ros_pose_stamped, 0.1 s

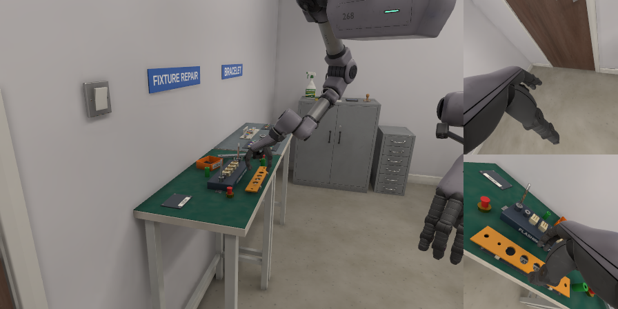R 131 -358 60, 0 0 -100, 57 -82 0, 57, tips 15 11 124, 24 83 126, 5 83 125, -11 40 66, -27 38 59. L 381 348 206, 0 0 -100, -100 0 0, 96, tips 15 12 123, 26 -105 124, 5 -106 125, -16 -106 122, -40 -102 103. Base. Camera 924 469 476, -59 -75 -30, -79 62 1
right_pose: {position: {x: 0.1310, y: -0.3584, z: 0.0596}, orientation: {x: 0.954, y: 0.301, z: 0.000, w: 0.002}}
right_gripper: {position: 0.0566}
right_thumb: {thumb_x: 0.0151, thumb_y: 0.0110, thumb_z: 0.1243}
right_index: {index_x: 0.0237, index_y: 0.0827, index_z: 0.1255}
right_middle: {middle_x: 0.0050, middle_y: 0.0825, middle_z: 0.1248}
right_ring: {ring_x: -0.0113, ring_y: 0.0402, ring_z: 0.0659}
right_little: {little_x: -0.0270, little_y: 0.0375, little_z: 0.0594}
left_pose: {position: {x: 0.3813, y: 0.3477, z: 0.2058}, orientation: {x: 0.707, y: -0.707, z: 0.000, w: 0.000}}
left_gripper: {position: 0.0960}
left_thumb: {thumb_x: 0.0150, thumb_y: 0.0120, thumb_z: 0.1231}
left_index: {index_x: 0.0259, index_y: -0.1054, index_z: 0.1244}
left_middle: {middle_x: 0.0050, middle_y: -0.1062, middle_z: 0.1253}
left_ring: {ring_x: -0.0161, ring_y: -0.1063, ring_z: 0.1217}
left_little: {little_x: -0.0397, little_y: -0.1020, little_z: 0.1032}
base: {forward: 0.0000, left: 0.0000, turn_left: 0.000}

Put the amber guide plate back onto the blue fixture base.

right_pose: {position: {x: 0.1309, y: -0.3584, z: 0.0576}, orientation: {x: 0.954, y: 0.301, z: 0.000, w: 0.001}}
right_gripper: {position: 0.0567}
right_thumb: {thumb_x: 0.0151, thumb_y: 0.0111, thumb_z: 0.1243}
right_index: {index_x: 0.0237, index_y: 0.0821, index_z: 0.1247}
right_middle: {middle_x: 0.0050, middle_y: 0.0827, middle_z: 0.1248}
right_ring: {ring_x: -0.0116, ring_y: 0.0407, ring_z: 0.0655}
right_little: {little_x: -0.0275, little_y: 0.0380, little_z: 0.0587}
left_pose: {position: {x: 0.3813, y: 0.3478, z: 0.2059}, orientation: {x: 0.707, y: -0.707, z: 0.000, w: 0.000}}
base: {forward: -0.0002, left: -0.0001, turn_left: 0.000}
